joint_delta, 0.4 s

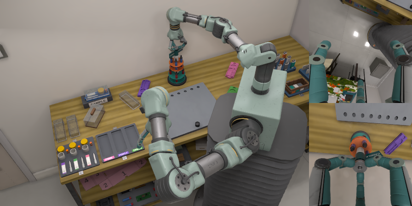R joints 88 54 -79 56 124 -119 26, 559 -521 261, 0 0 -100, 96 27 0, 26, tips 0 -22 132, 19 8 131, -18 10 132. L joints 129 62 -91 120 -110 139 -79, 338 302 464, 0 0 -100, 0 -100 0, 142, tips 0 82 147, 71 -41 147, -71 -41 147. Torso joints 427. Base. Camera 30 933 1429, 30 -61 -73, -93 -36 -8

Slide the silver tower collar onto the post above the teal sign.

R488502502505491514495485t500514491i482488486m518487485 B500500500
